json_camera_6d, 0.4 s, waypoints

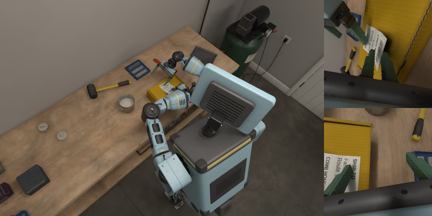R -22 -211 1552, -63 65 42, -73 -69 -2, 109. L 82 -121 1504, -55 -21 81, 36 81 46, 14. Base. Camera 2234, 7 -50 -86
{"right": {"position": [-0.022, -0.211, 1.552], "rotation": [-0.270, 0.318, -0.909, -0.727, -0.686, -0.024], "gripper": 0.109}, "left": {"position": [0.082, -0.121, 1.504], "rotation": [0.755, -0.542, 0.369, 0.361, 0.813, 0.456], "gripper": 0.014}, "base": [0.000, 0.000, 0.000]}

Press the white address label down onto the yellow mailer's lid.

{"right": {"position": [-0.023, -0.209, 1.555], "rotation": [-0.268, 0.326, -0.907, -0.727, -0.686, -0.031], "gripper": 0.110}, "left": {"position": [0.102, -0.112, 1.478], "rotation": [0.755, -0.543, 0.368, 0.362, 0.813, 0.455], "gripper": 0.014}, "base": [0.000, 0.000, 0.000]}
